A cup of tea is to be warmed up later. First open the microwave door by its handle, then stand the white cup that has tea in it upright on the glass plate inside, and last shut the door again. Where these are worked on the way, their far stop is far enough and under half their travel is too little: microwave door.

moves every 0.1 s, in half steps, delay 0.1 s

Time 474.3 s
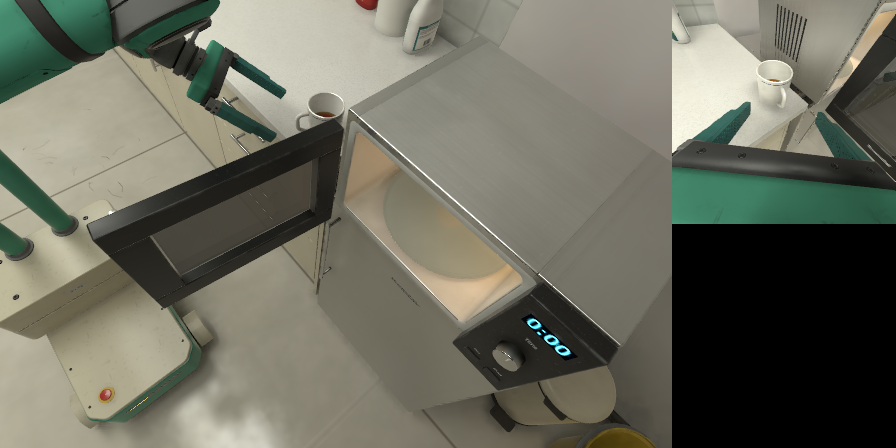C560 R483642399584554495495499400122e463545336

R511490514501492494500
hold
R502498498
hold
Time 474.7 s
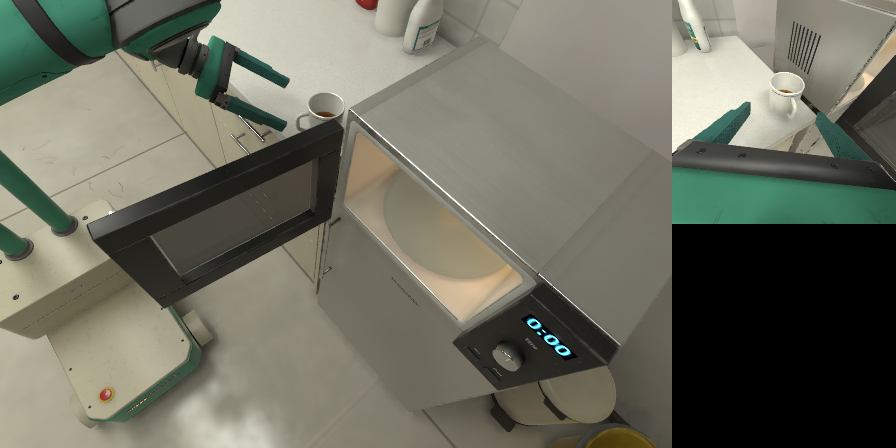C560 R486640403586550502502499400122e463545336

hold
hold
R502500498
hold
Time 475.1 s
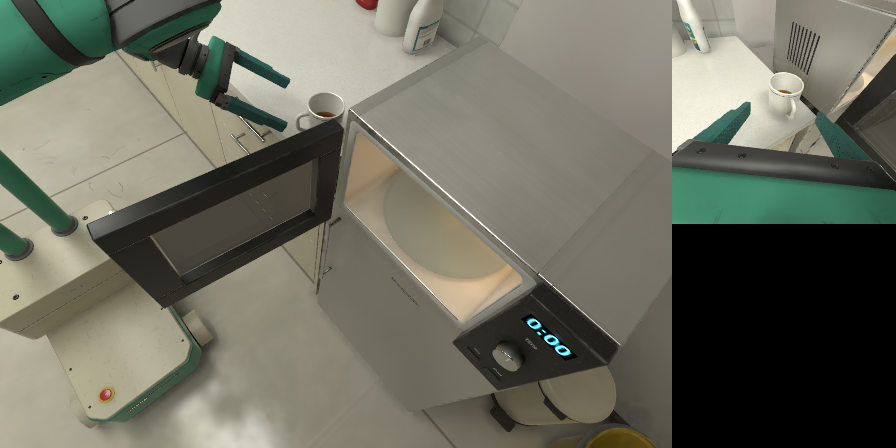C560 R486640403586550502502500400122e463545335

R502500498
R500500500
hold
hold
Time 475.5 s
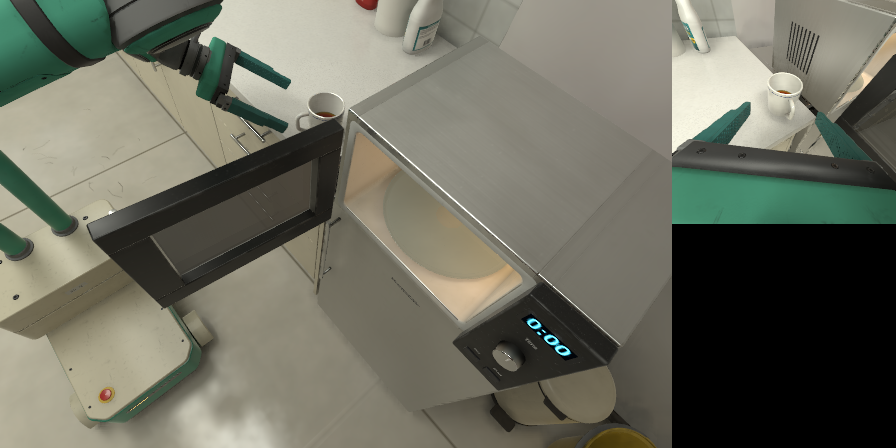C560 R486640403586550502502500400122e463545335

R510506500
R531520501500498500500e514522485
R555532501e527550469
R574540504e527554467
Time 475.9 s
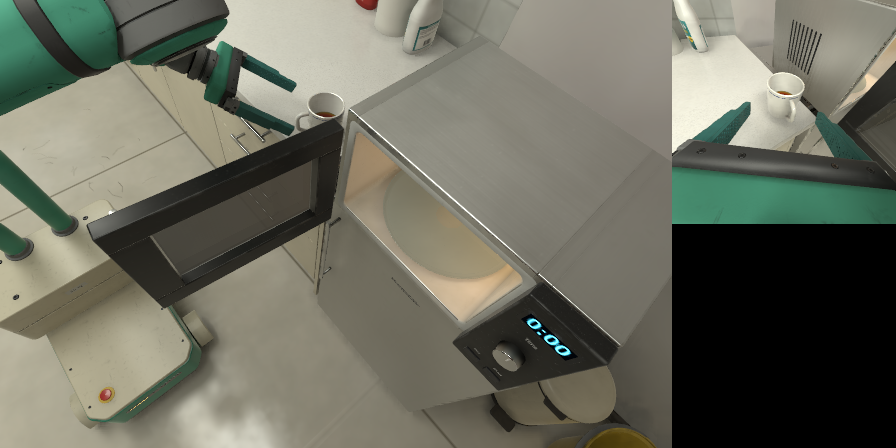C560 R491643403586550502503499400122e464547334

R578538503
R569528502
R559518502
R549510502
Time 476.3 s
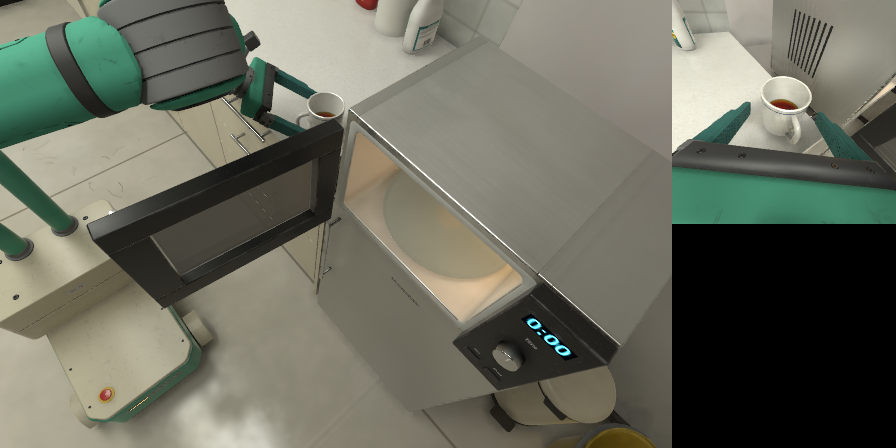C560 R507650403586550502503499400122e469556328

R533504501
R514502502
hold
R500500500502500500460
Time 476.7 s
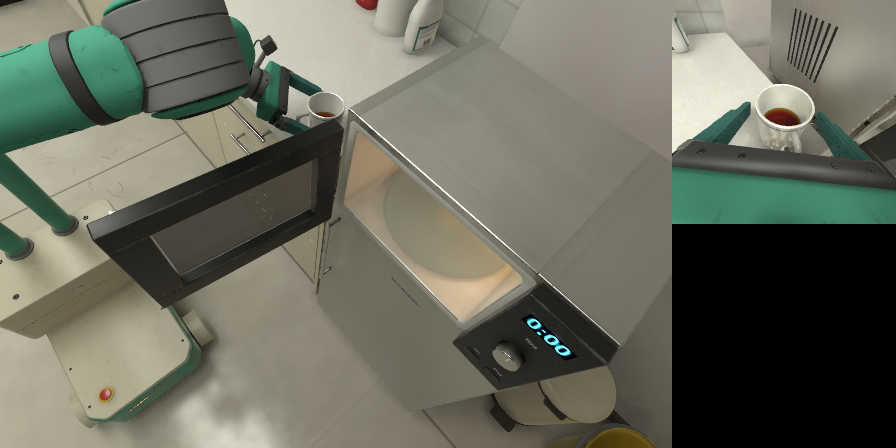C560 R513651403586550502503500400122e469557326

R498500500502500500460
R498500500500500500460
R500500500498500500460
R500500500500500500490
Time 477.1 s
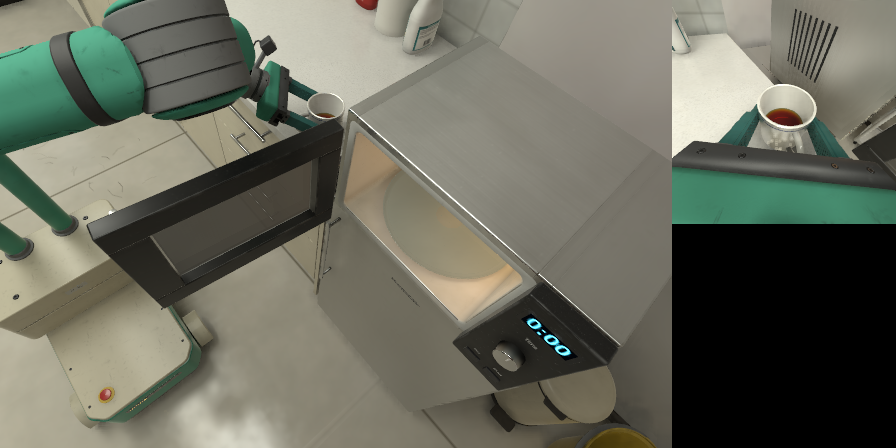C560 R513651403587550502503500400080e470557326

R500492500500500500490
R500478498500500500490
R500458498
R500446500
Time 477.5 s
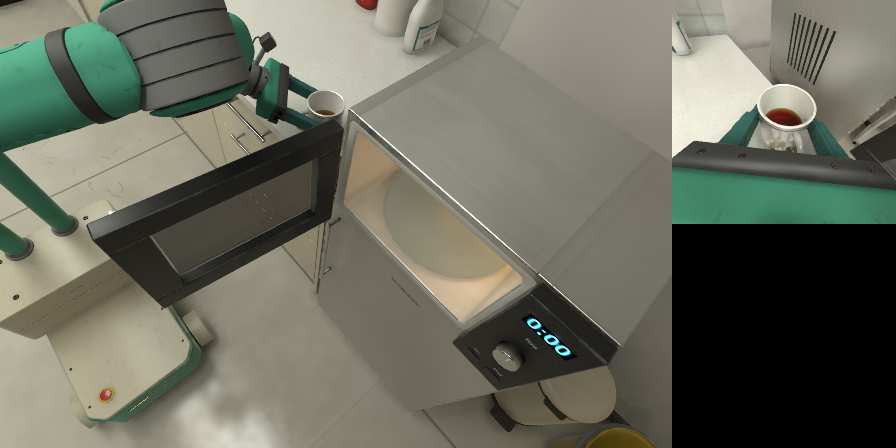C560 R513648403586550502503500400080e469556326

R500446500e497472484
R500454500e504494477
R500472500e507506481
R500488500
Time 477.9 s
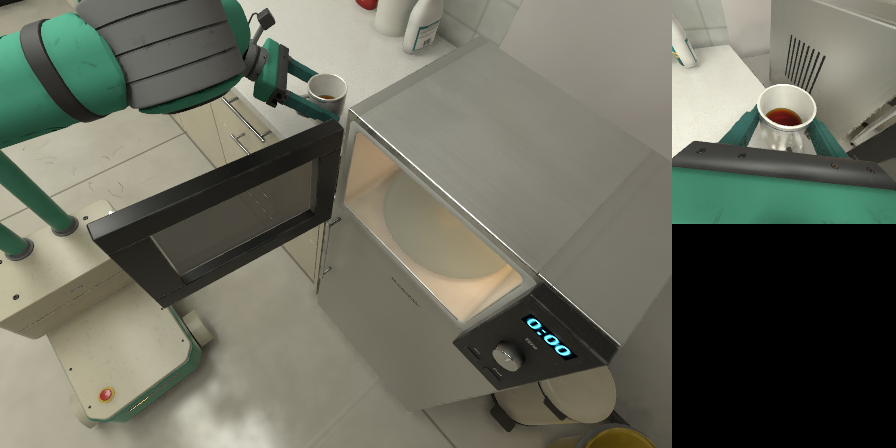C560 R513638403586550502503500400080e469551322

hold
hold
hold
hold
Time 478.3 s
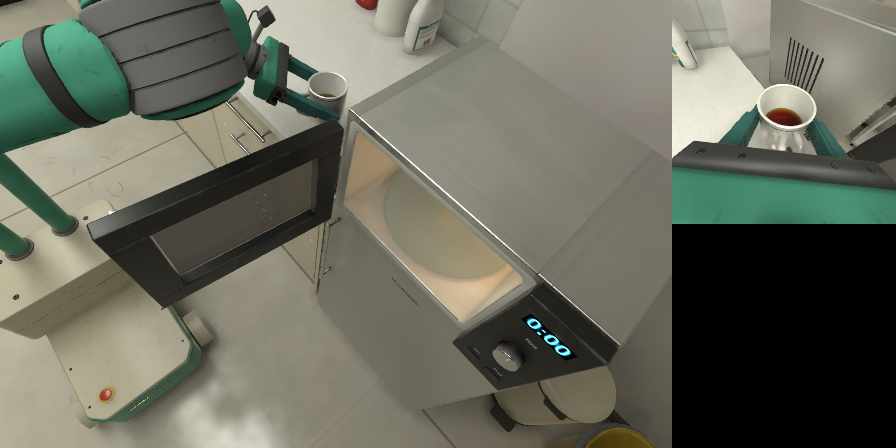C560 R513637403587550502502500400080e470551321

R498498502
R498498502
R497498505
R498498502
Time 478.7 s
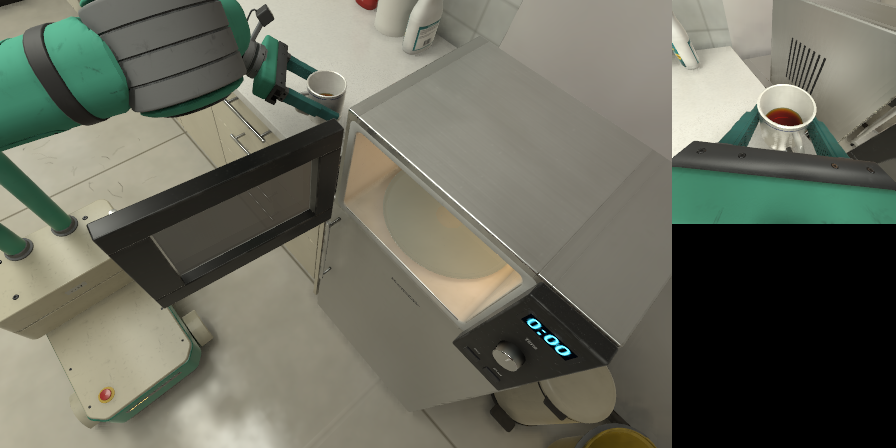C560 R512637404587550502503500400080e470551322

hold
hold
hold
R495484497500496500500
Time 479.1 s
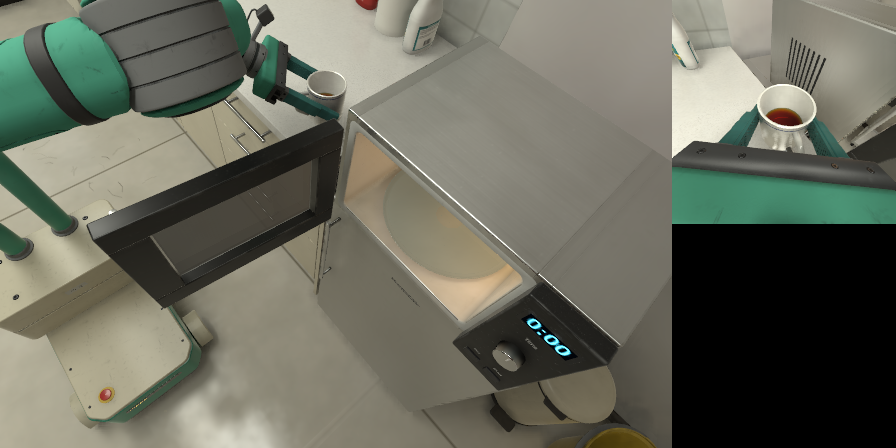C560 R512637404587550502502500400080e470551322

R492466491500494500500
R491448483500492500500e499468460
R490434477500492500500e506476438
R490420467500490500500e508482417
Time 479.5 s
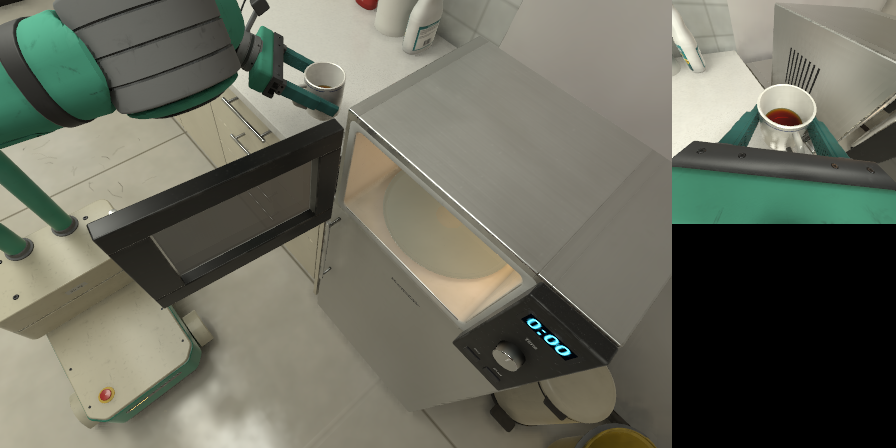C560 R511629401586550506507500400080e469547317

R492410463500486500500e506482404
R493404459500484498500e503486396
R493404457500484498500e500496394
R498406452500486500500e496502391
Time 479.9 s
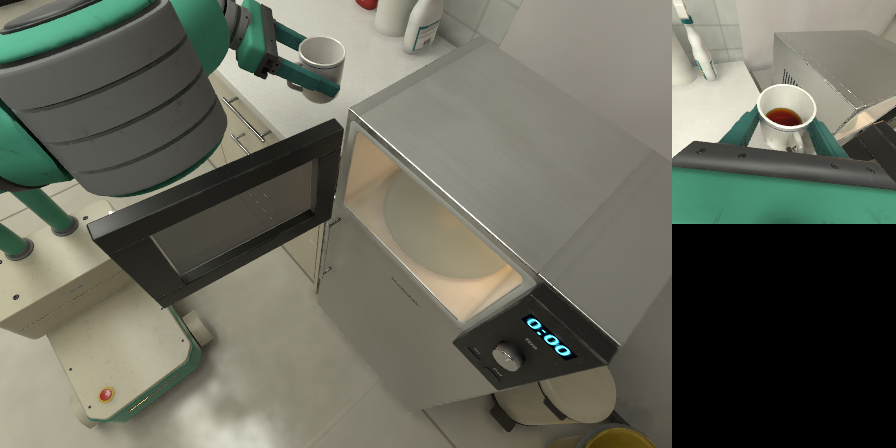C560 R508610393585550516518500402080e470543296

R501410447500486500500e493512388
R508418438502484498500e482504381
R513426431502484498500e475510376
R519438422500484498500e470528371
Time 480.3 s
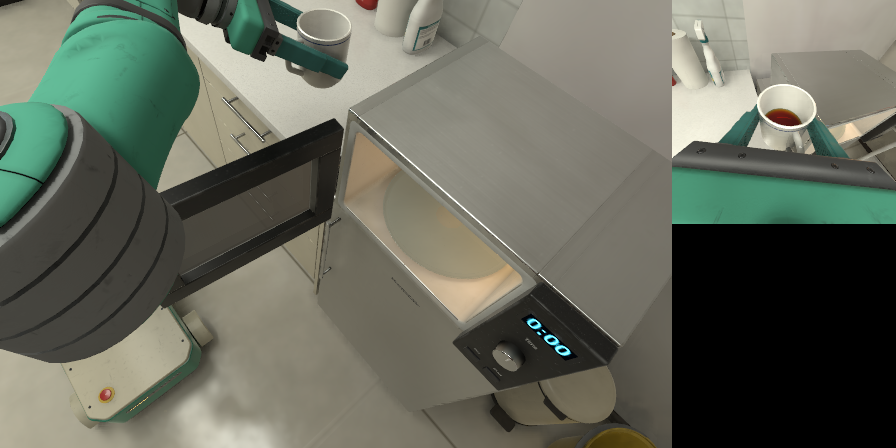C560 R509591381583550526530500405080e468544271

R526452414500484500500e457526369
R529468408500484500500
R526484404500484500500
R526502402502484498500
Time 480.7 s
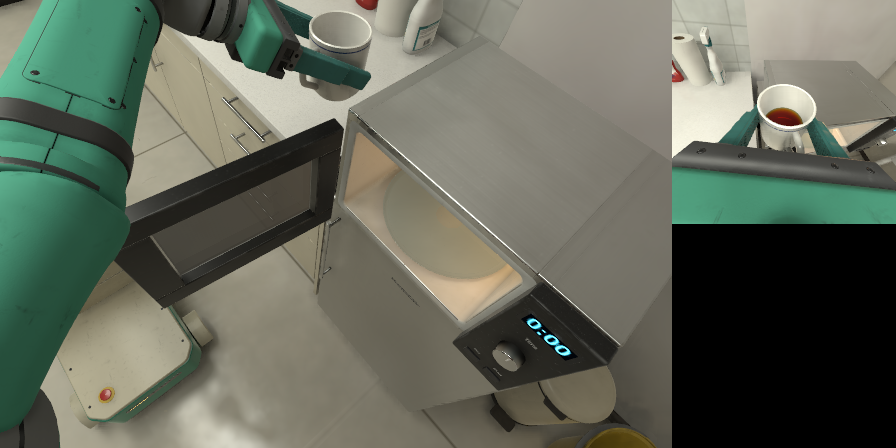C560 R514582362578551536542500409080e458548243

R524516405502484500500
R521536409500486500500
R516550416500488500500
R514566427500490500500
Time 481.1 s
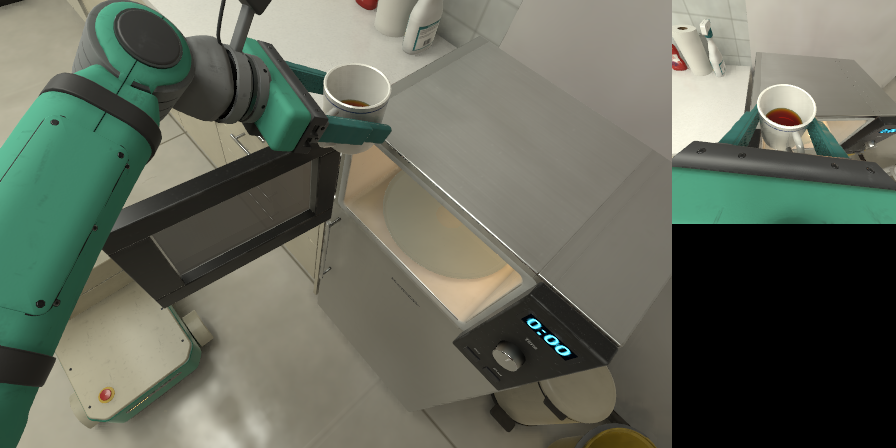C560 R519588341574550545552500414080e442557218

R514578437500492500500
R511588445e459576460
R510592452500496500500e464576468
R509594458e465572475
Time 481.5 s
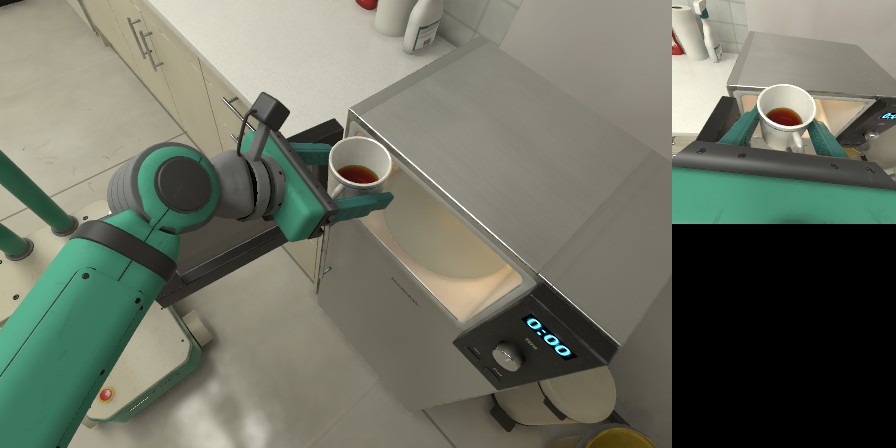C560 R521606328572550549556500417080e430572206

R509596460e468568481
R508596464498500502500e469568485
R506594466498498502500e472564489
R505584473e474556492
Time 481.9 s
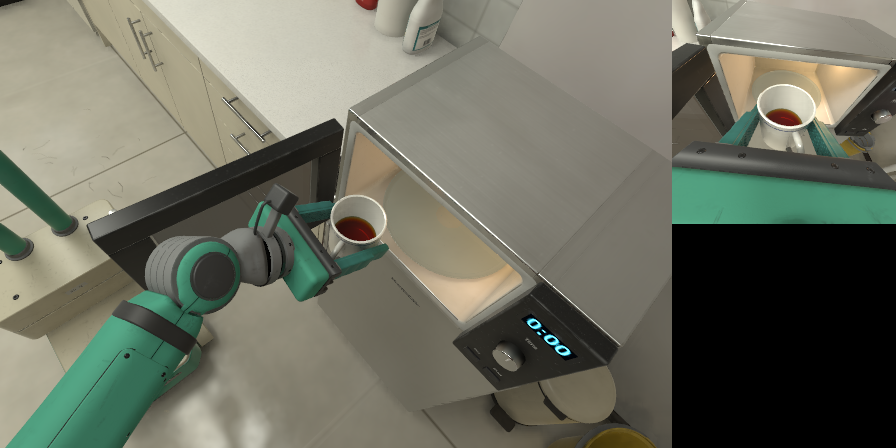C560 R523627320571550550558500418080e423589202

R506572477500500500500e479546495
R503556483
R502538487
R501518494
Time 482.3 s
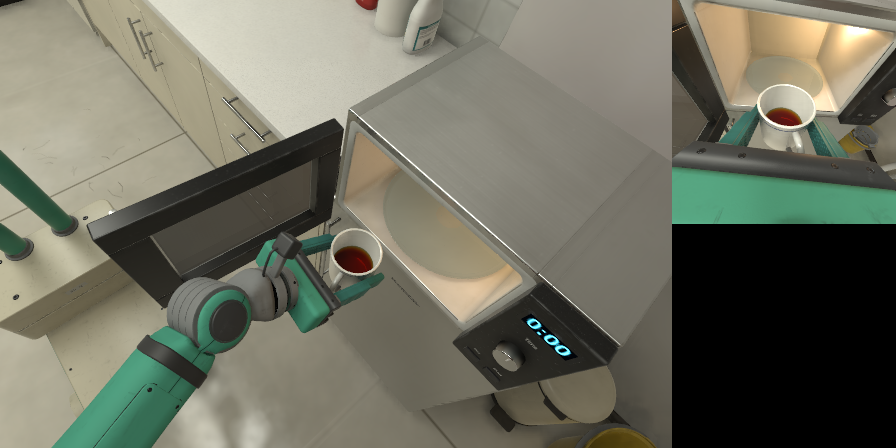C560 R524642315570550550558500419080e418600201

hold
R500500500
hold
hold
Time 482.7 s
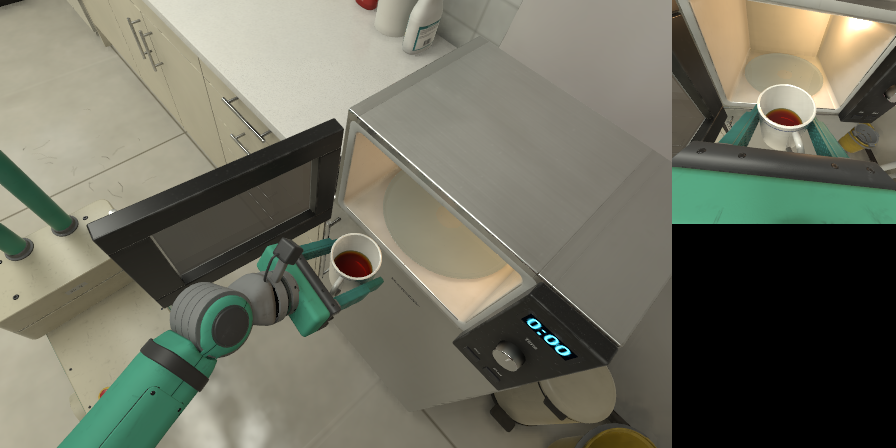C560 R525644315570550550558500419080e417601201

hold
R498496498
R499498494
R501498496
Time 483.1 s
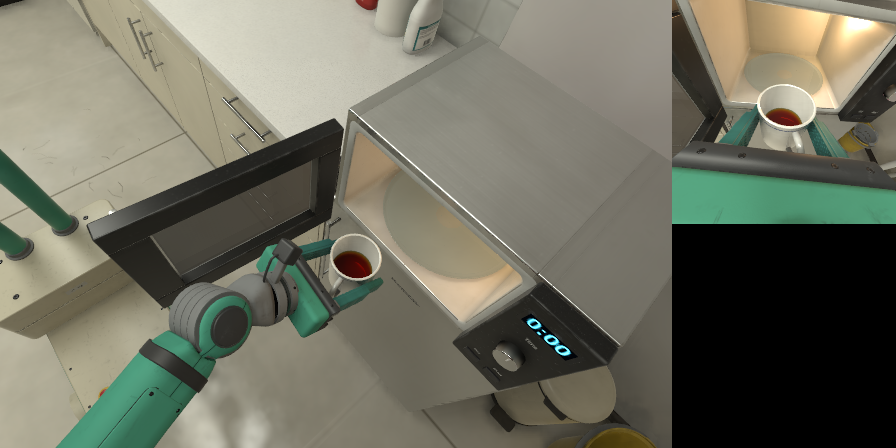C560 R524643314570550550558500418080e417601201

R502498500
hold
hold
R511502506
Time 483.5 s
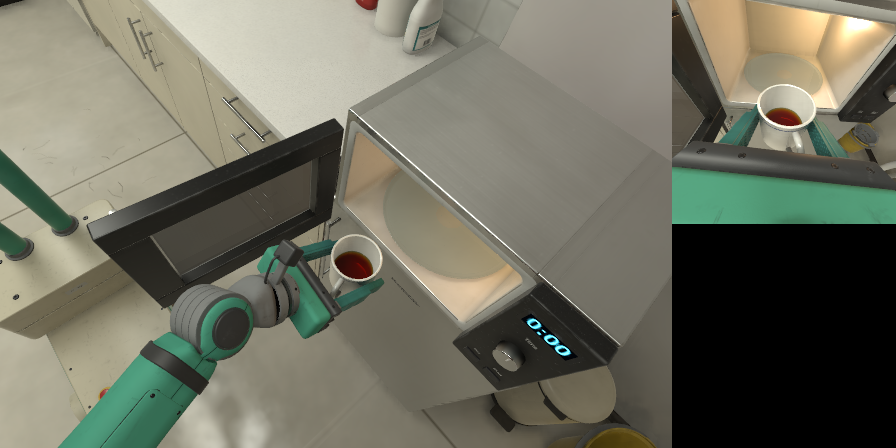C560 R525643314570550550558500419080e417600201

R525508516500498500500
R540512530
R554512533
R569512547500500498500
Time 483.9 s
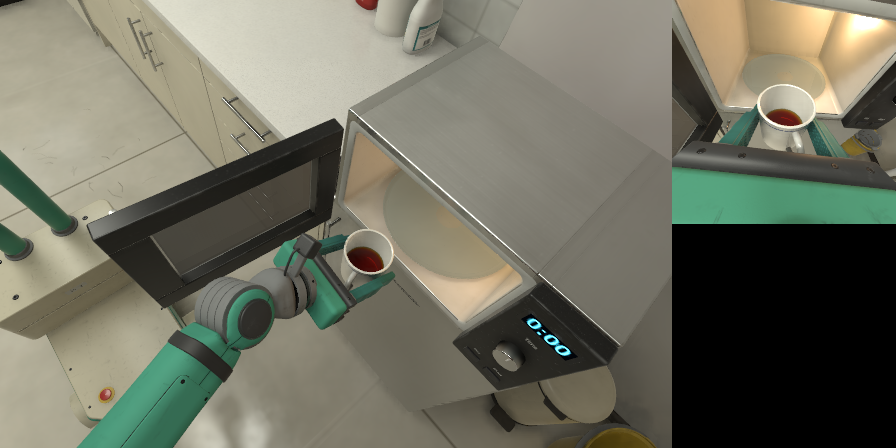C560 R531646319570550551559500419080e423601204

R580510555
R584508563
R584504565
R584504567
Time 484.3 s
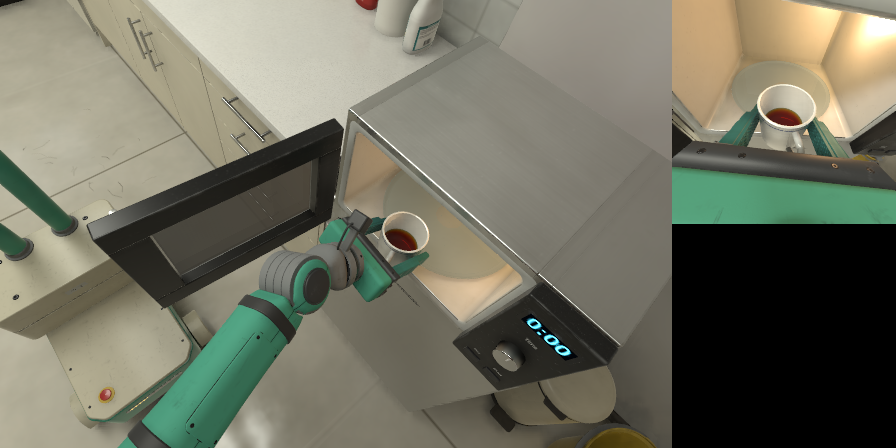C560 R549648331570550551559500420080e439602216

R582502567
R576502562
R568500555
R556500543
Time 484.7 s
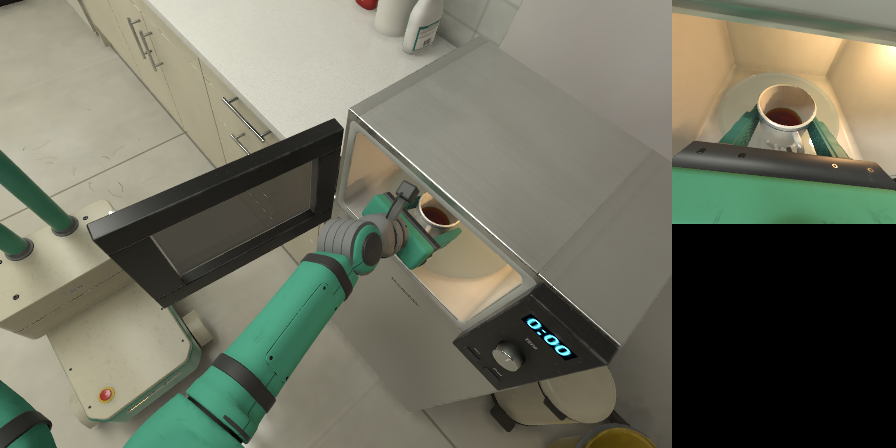C560 R567650345570550551559500420080e454601233

R540500532
R523504516
R509508505
R502512500
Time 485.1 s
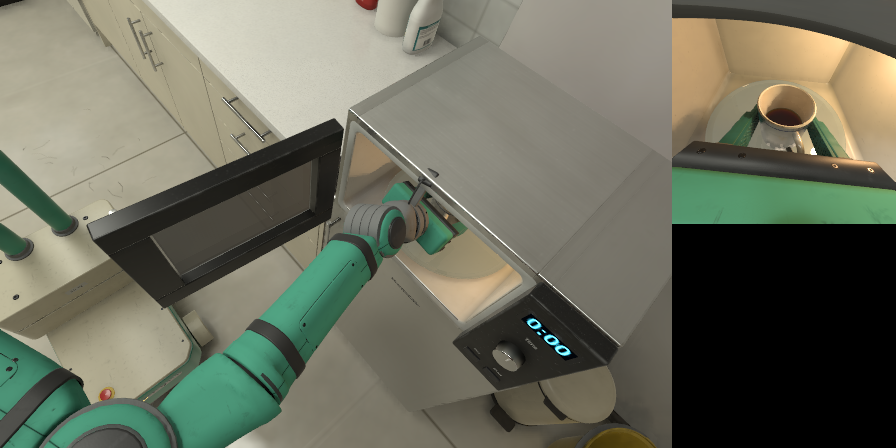C560 R575651351570550551559500419080e461599243

R500512500
R500506500
hold
R500500498
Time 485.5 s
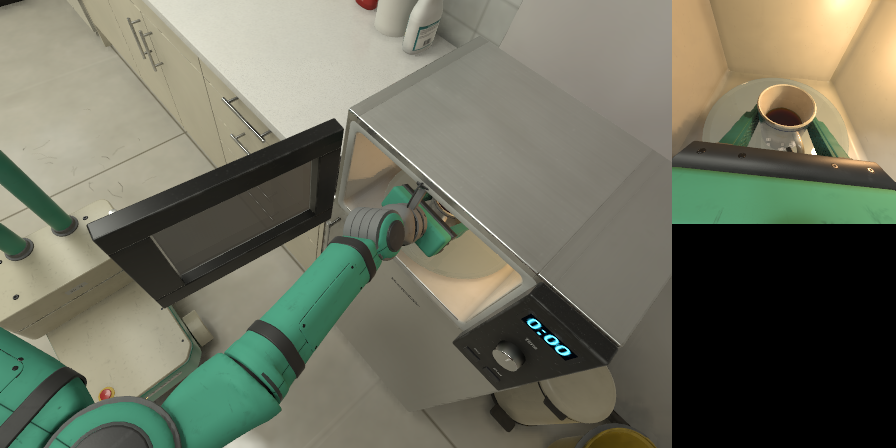C560 R575653351570550551559500419080e461601244

hold
R500502500500500500533
hold
hold
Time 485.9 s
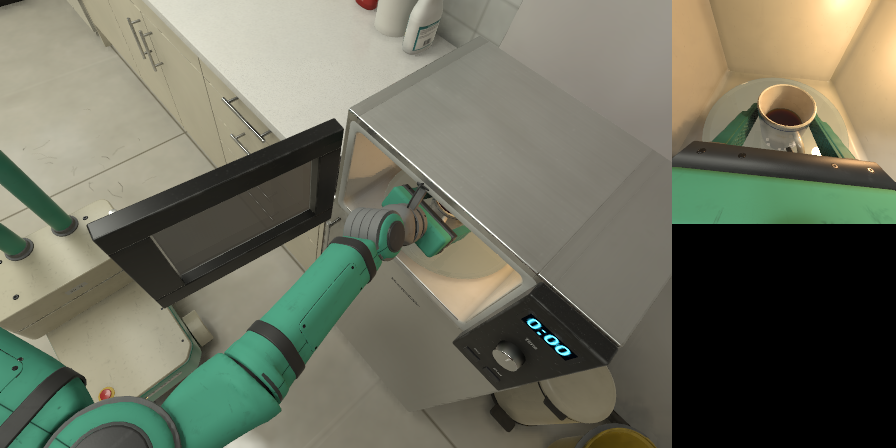C560 R575653351570550551559500419106e461601244

hold
R497498496
R481496485
R463494472
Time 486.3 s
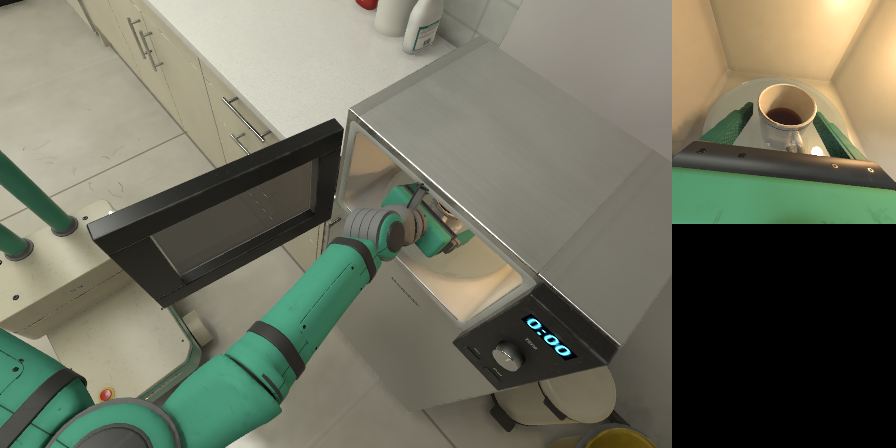C560 R574653350570550551559500419113e461601243

R440492457
R424490444
R416488435
R412484434
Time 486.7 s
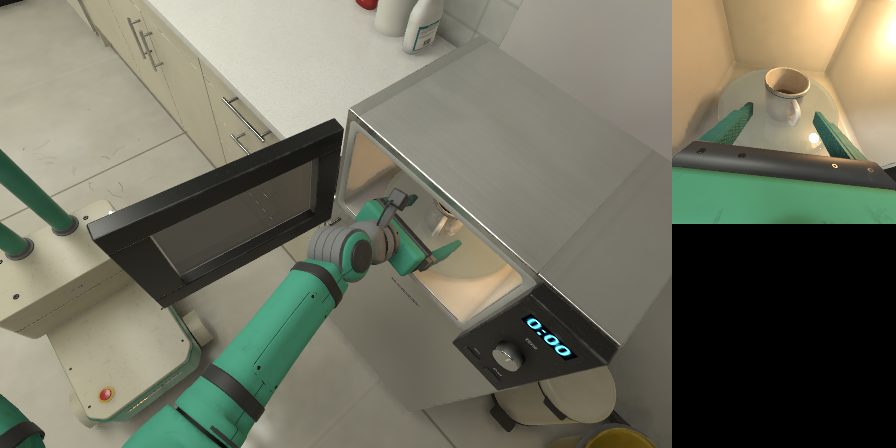C560 R560651339570550551559500419113e452603231

R410474434501500504500e430488421
R410468438499502506481
R419466441499504506500
R431464451497504509483
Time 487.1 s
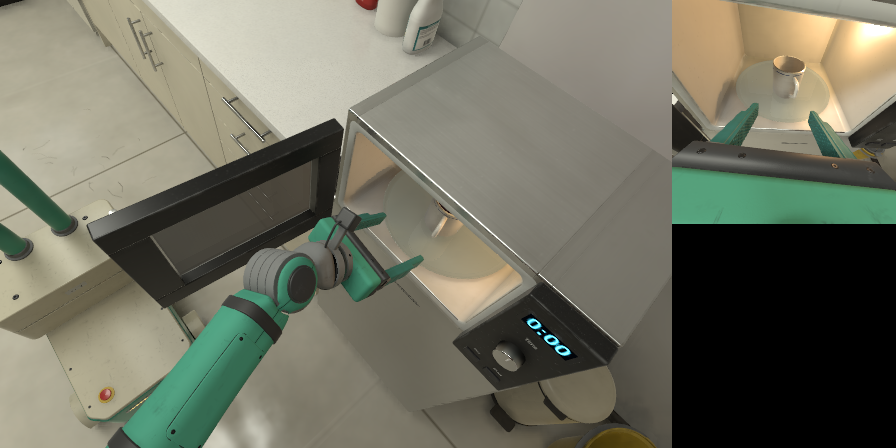C560 R540645327570551550558501418094e436602214

R445446475498508513500
R457426499497514517482
R459412511495518519500
R454404516495520519481
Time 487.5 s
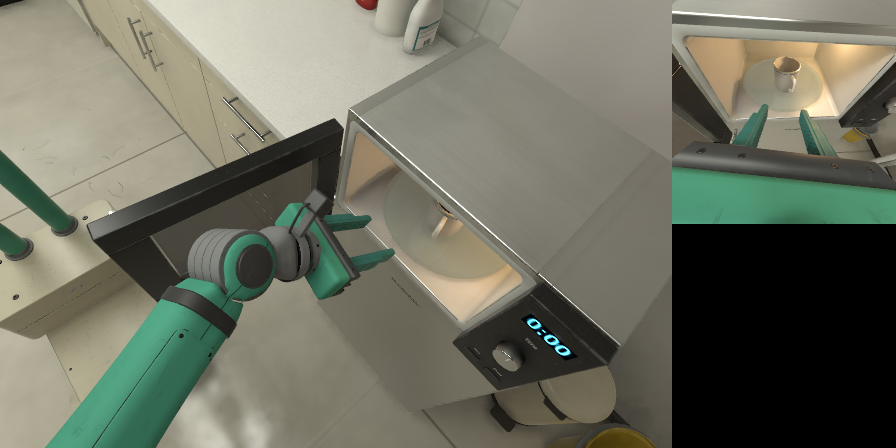C560 R529632322569559543550505414059e431591207

R451400521497522517500
R448400529498524513500
R445404536499526506500
R441412545498528502500
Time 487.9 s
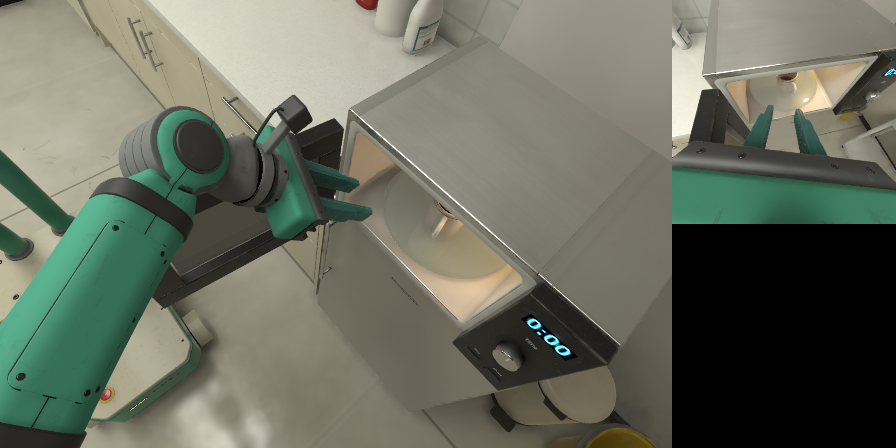C560 R518610327569566530534508406040e437570212

R434426554498530500500e559416583
R427440561500532500500
R422458568500532502500
R417474573499530504500
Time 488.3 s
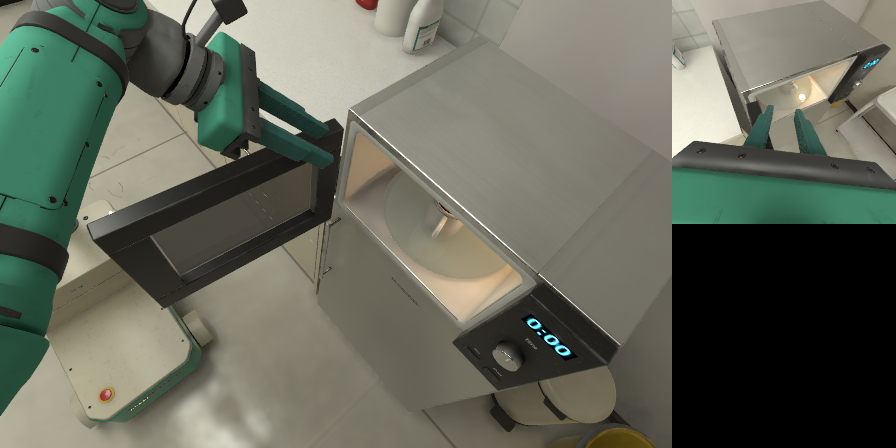C560 R503596338573566514512508401040e449552228

R413496572497532509500
R412516566500536512500e556460659
R418538555502536514500e547488646
R428554541503536516500e538508627
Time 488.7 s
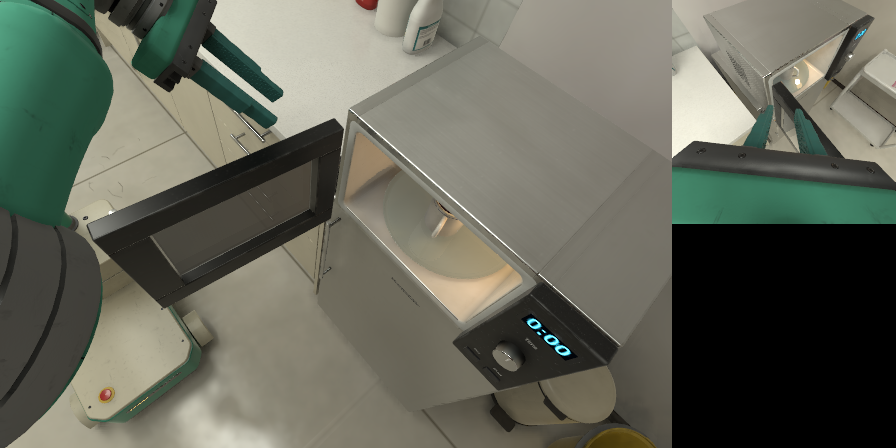C560 R485597353570571496487508401040e462538259

R436566529503538518500e522500606
R440572518505538517500e511492585
R446568505505538515500e511508565
R451564496504538513500e513524553
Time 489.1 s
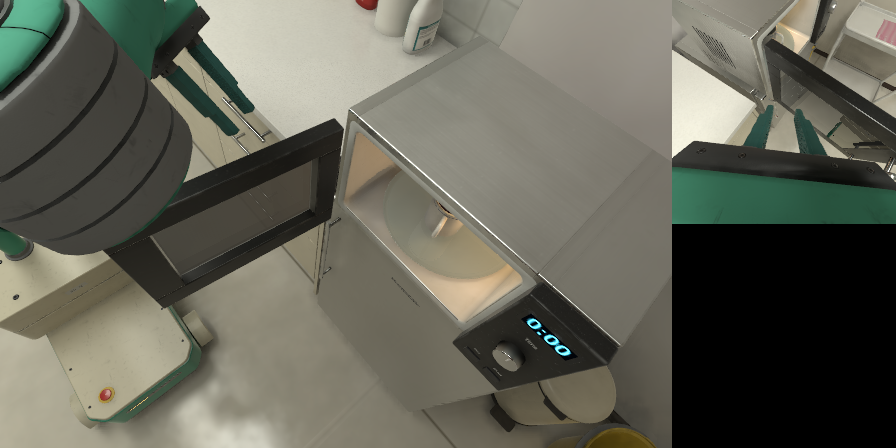C560 R471611358558579480459508409040e468538283

R453554486503538508500e502498546
R456544477501540504500e495486541
R457538473498540502500e500500535
R458534469498540502500
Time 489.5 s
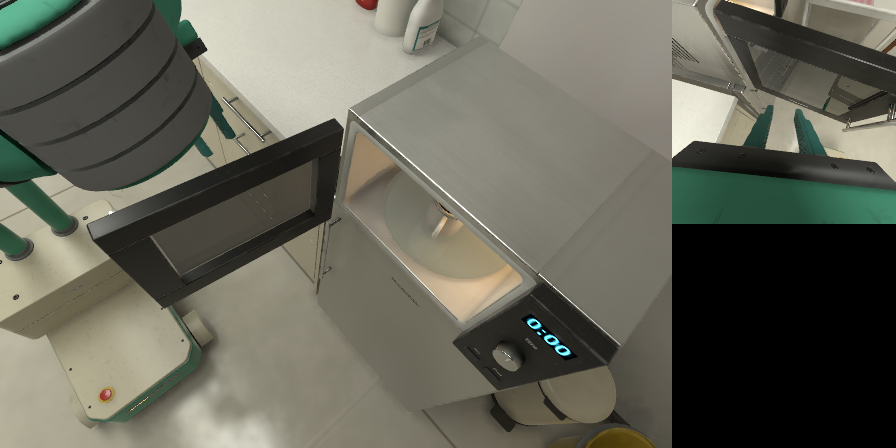C560 R461623355546582466433507426040e469539294

R460528466496540501500
R459526464496540501500
R459524462494540501500
R461522460494540501500
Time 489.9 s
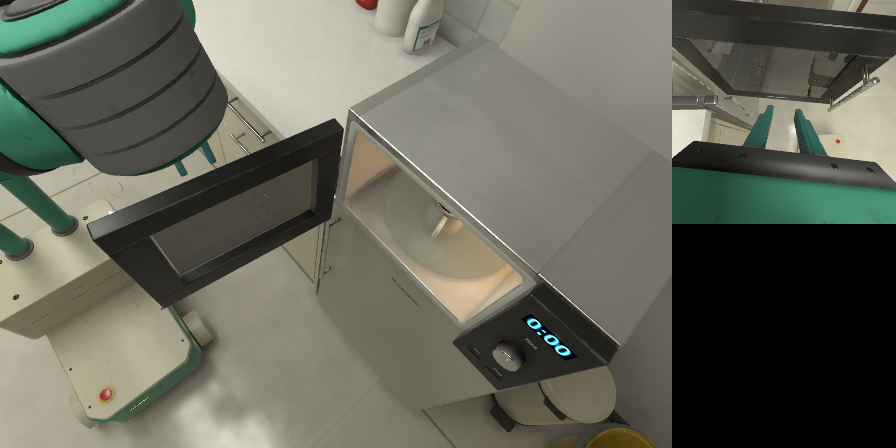C560 R452629347534581452414505449040e470542300

R461520462494540501500
R461518460492540501500
R461516460490540502500
R461514460492540501500
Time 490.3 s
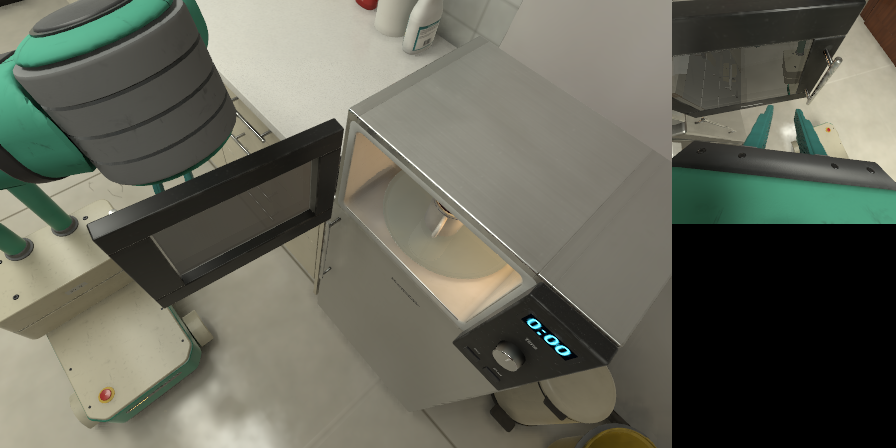C560 R443633339516578439403503477040e471545300

R461512462492538503500
R465512463492534503500
R473510470494528503500
R480506479496520503500
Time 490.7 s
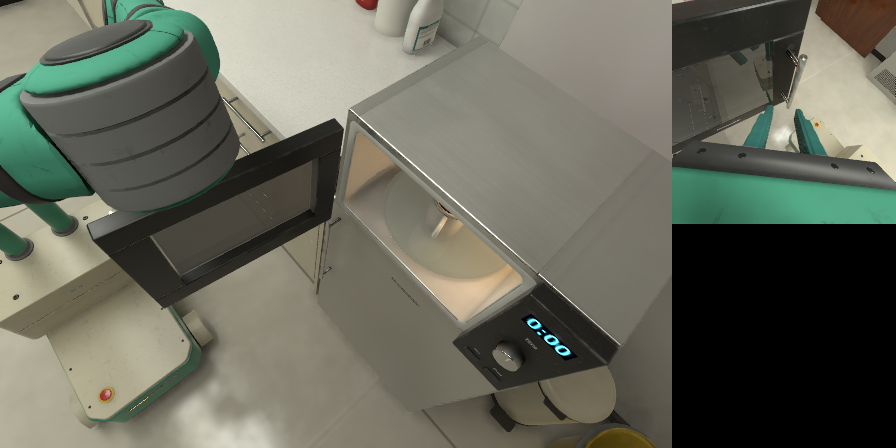C560 R435636331498574433400501504040e472548296

R490502488496510503500
hold
hold
hold
